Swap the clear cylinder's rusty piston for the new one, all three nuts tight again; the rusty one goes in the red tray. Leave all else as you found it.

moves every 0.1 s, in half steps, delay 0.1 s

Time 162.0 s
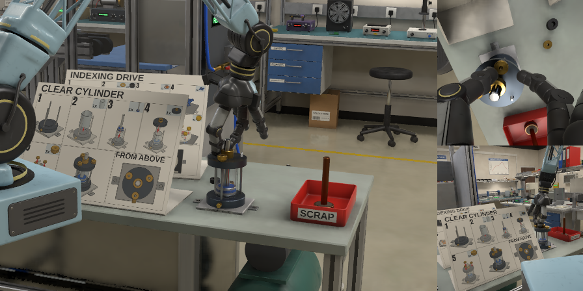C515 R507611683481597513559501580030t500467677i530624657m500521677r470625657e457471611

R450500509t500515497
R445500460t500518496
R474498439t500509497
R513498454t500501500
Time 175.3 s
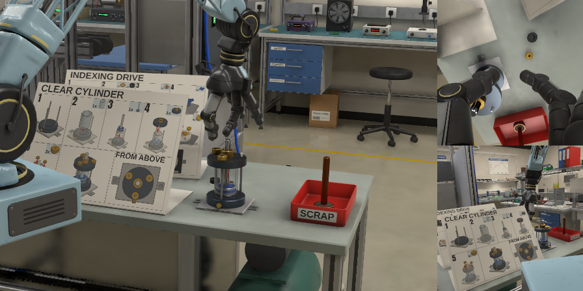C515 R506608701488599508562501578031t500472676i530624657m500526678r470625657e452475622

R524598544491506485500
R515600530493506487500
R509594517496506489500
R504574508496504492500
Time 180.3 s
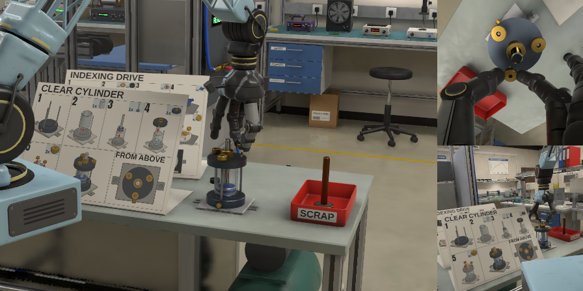C515 R517607678500600501458499591016t500480675i530595676m500519678r470598675e459469605

hold
hold
R500500500
R500502500
R501506498
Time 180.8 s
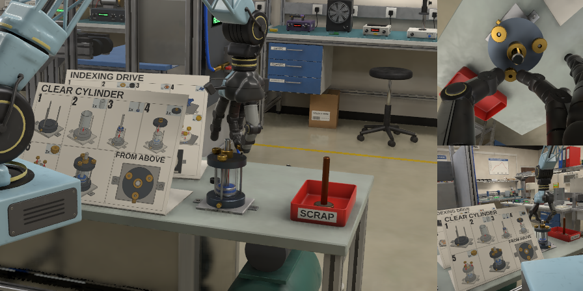C515 R517608678500600500458500591016t500480675i530595676m500519678r470598675e459469606

R501508498
R501508498
R500506500
R500506500
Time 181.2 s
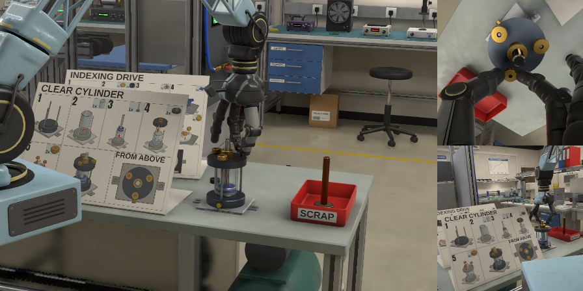C515 R518609677500600500458500591016t500480675i530595676m500519678r470598675e460470606

R500506500
R500506500
R500508500
R500508500
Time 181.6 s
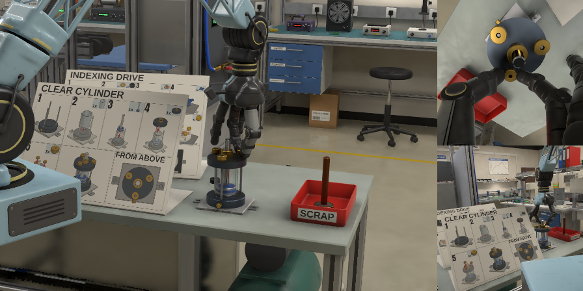C515 R517611677500600500458500591016t500480675i530595676m500519677r470598675e460470606

R500500500
hold
hold
hold
hold
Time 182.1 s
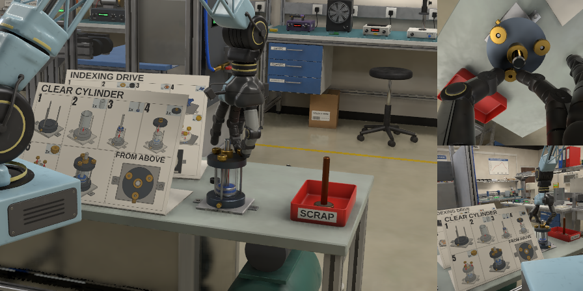C515 R517611677500600500458500591016t500480676i530595676m500519677r470598675e460470606

hold
R500500500500516500500
R500500500500532500500
R500500500500540500500
R500500500500542500500
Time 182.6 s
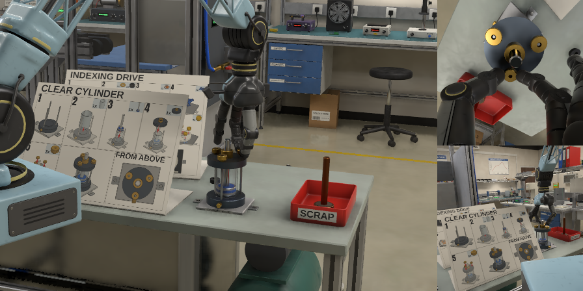C515 R517611677500600500471500596016t500480676i530595676m500519677r470598675e459470607

R500500500500542500500
R500500500500538500500
R500500500500524500500
hold
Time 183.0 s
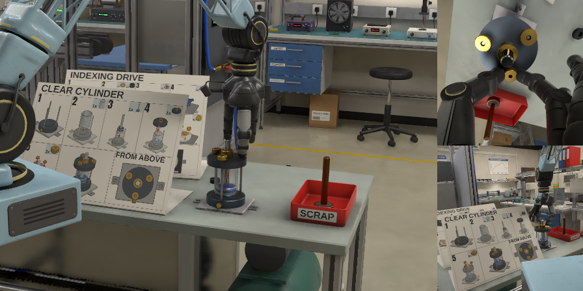C515 R517611677500600500498500600016t500480676i530595676m500519677r470598675e457470609

hold
Rt500509496m500486495r500499500
Rt500503499m500495499
Rt500499500m500501500r500501500
Rr500501500
R500500500498488499500t500499500
R500500500498476499500t500499500m500501500
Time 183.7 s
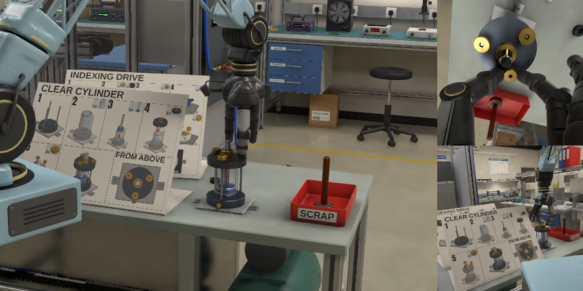C515 R517611677500600500500500600020t500478676i530595676m500521678r470598675e457470610

R500500500500470500500t500498500
R501500496500472500500
R502500481500480500500
R507500468
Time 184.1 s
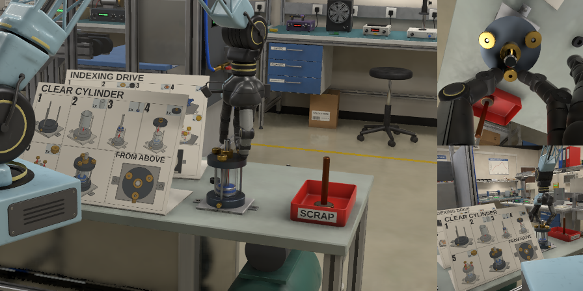C515 R517611677500600500482500598023t500476676i530595676m500522678r470598676e458470608

R526500467m500498499
R541502484m500492498
R529504531499502502500m500485496
R503502568m500481495
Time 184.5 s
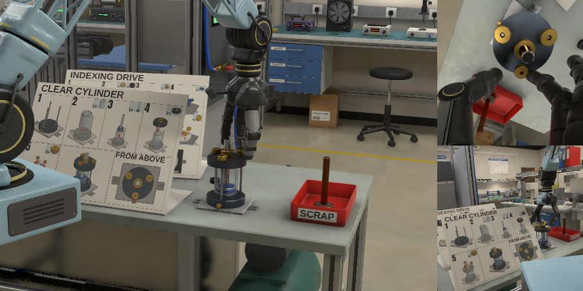C515 R521610674501600500478500597036t500476676i530595676m500535680r470598676e460470606

R473500560i500504498m500490497r500503498
R460500522t500499500i500515492m500499501r500514492
R451500495i500516491m500503502r500515491
R442500493t500505499i500514492m500504502r500513492
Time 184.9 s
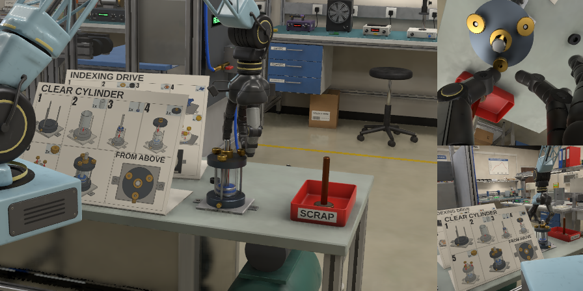C515 R520611682500600500478500598024t500471677i530599674m500518676r470601674e460473611

R464500472t500509498
R497500442t500512497
R526500444t500509497r500501499
R538498474t500502499i500506496m500501500r500505496
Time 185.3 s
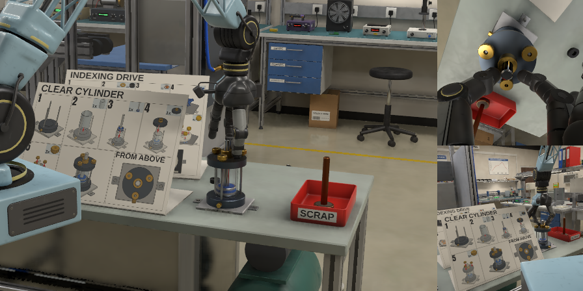C515 R513611676500600500478500598024t500474676i530613666m500522678r470614666e456468607

R548500494t500499501
R557500499t500497501m500492498
R536502531i500501499m500485497r500502498
R502500568i500501498m500482496
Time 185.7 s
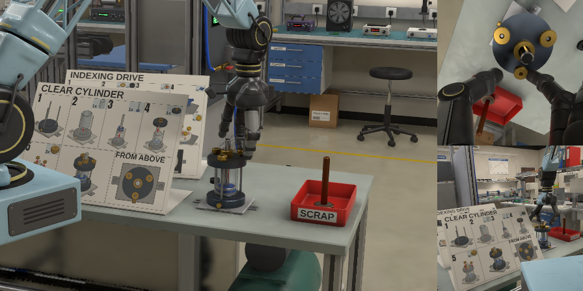C515 R519611674500600500478500597036t500477675i530619662m500536681r470618663e460470606

R472500562i500503497r500502499
R457500522i500505496m500500499r500504497
R451500495i500505496m500503501
R444500494t500505499i500505496m500504501r500502498
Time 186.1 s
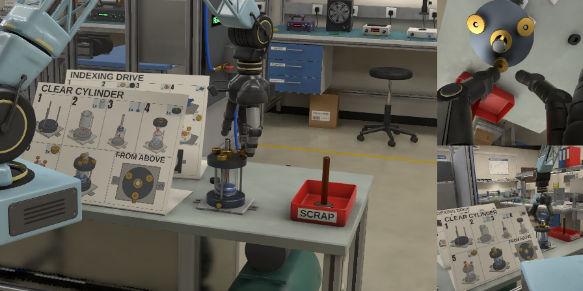C515 R520611682500600500479500598025t500471677i530617664m500519677r470621660e460473611

R465500473t500509498i500504496
R497500442t500512497
R526498444t500509498
R538500474t500502500r500501499
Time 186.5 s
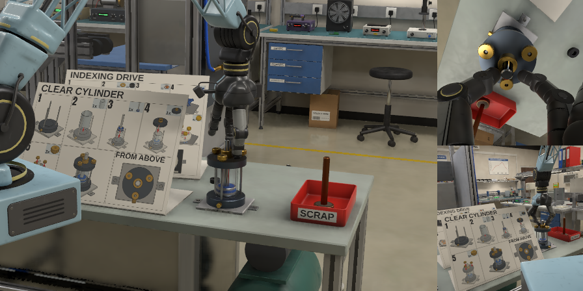C515 R513611676500600500478500598025t500474676i530620661m500522678r470622659e456468607

R546500496t500499500i500503498
R554500499t500497501m500491499
R535502530i500503497m500486497
R504502566i500503497m500482496
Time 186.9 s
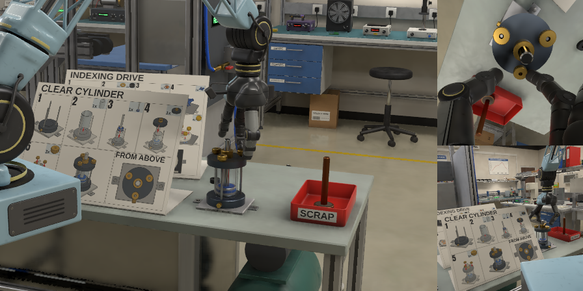C515 R519611674500600500478500597035t500477675i530620661m500535680r470623658e460470606

R475500561
R459500524i500503498m500499500r500501499
R450498496m500504501
R444500494t500505498
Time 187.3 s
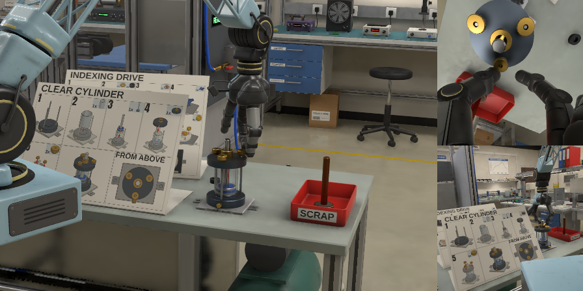C515 R520611682500600500479500598024t500471677i530623658m500518677r470623658e460473611

R465500473t500509498
R497500442t500512497
R526498444
R537498476t500502499
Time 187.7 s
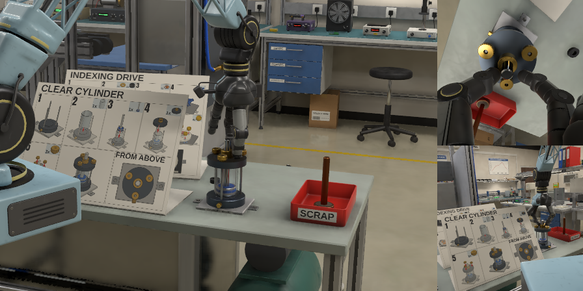C515 R513611678500600500478500598027t500473676i530624657m500523678r470624657e456468607

R546502496t500499500m500496499
R554502499m500491498
R536502528t500498501m500486497
R504500566m500483496
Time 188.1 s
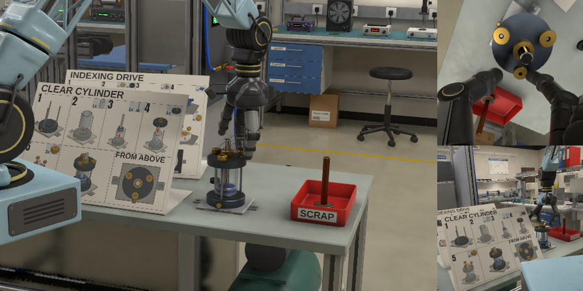C515 R521611674500600500478500598035t500476675i530624657m500535680r470624657e460470606

R472500562
R459500524m500499500
R451498495m500503501
R444500494
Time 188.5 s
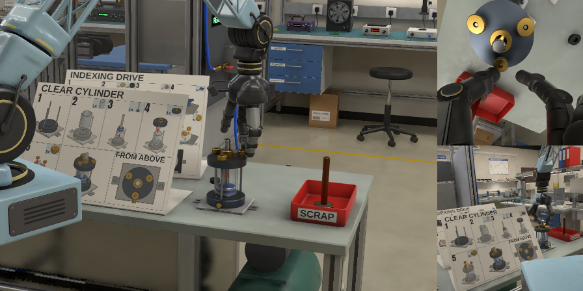C515 R520611682500600500479501598025t500471677i530624657m500519677r470624657e461473610

R464500472t500508498m500503501
R497500442t500511497
R526500444t500509497
R537500476t500502499
